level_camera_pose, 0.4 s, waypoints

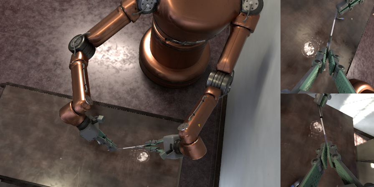R -84 1269 283, 63 68 -38, 12 -57 -81, 3. L 89 1270 289, -61 77 19, -13 -34 93, 9. Camera 1394, 3 92 40, 100 -4 0
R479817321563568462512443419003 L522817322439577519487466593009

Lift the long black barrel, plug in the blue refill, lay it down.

R482817321563568462512443419000 L522818322439577519487466593000
